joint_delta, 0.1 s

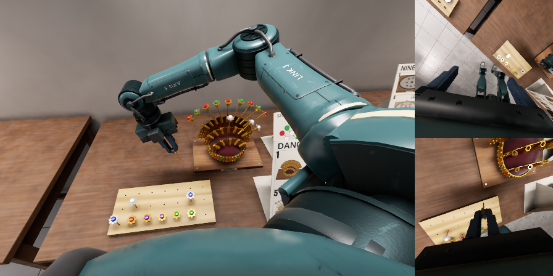R joints 96 25 -114 85 -82 87 -94, 472 -173 203, -17 -26 -95, -47 -83 31, 14. L joints 123 41 -97 92 -65 103 -128, 450 201 484, 0 0 -100, 0 -100 0, 110. Torso joints 458. Base. Head -36 46. Camera 95 -47 637, 57 -41 -72, -58 -81 0

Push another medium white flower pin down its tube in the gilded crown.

R511499477436501567433486 E501500
